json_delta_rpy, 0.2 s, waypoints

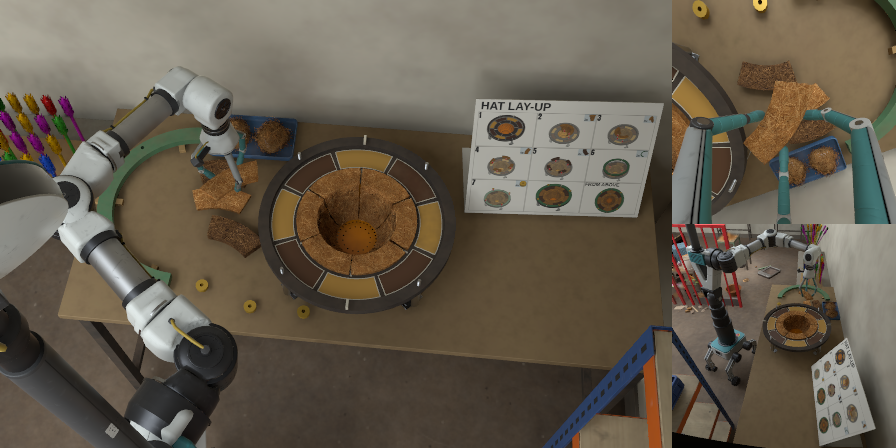R 345 -655 149, 0 -1 -100, 87 -50 1, 66, tips 0 -39 199, 34 19 199, -34 19 199. Base. Camera -406 54 1748, 26 -40 -88, -86 -51 -2

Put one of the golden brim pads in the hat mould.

{"arm": {"position": {"x": -56.9, "y": 6.2, "z": 21.9}, "rotation": {"roll": 0.6, "pitch": 0.1, "yaw": 25.5}, "grip": 0.29, "thumb": {"thumb_x": 0.0, "thumb_y": 4.4, "thumb_z": -0.6}, "index": {"index_x": -3.0, "index_y": -2.9, "index_z": -0.4}, "middle": {"middle_x": 3.2, "middle_y": -3.2, "middle_z": -0.4}}, "base": {"forward": -0.1, "left": 0.0, "turn_left": 0.0}}
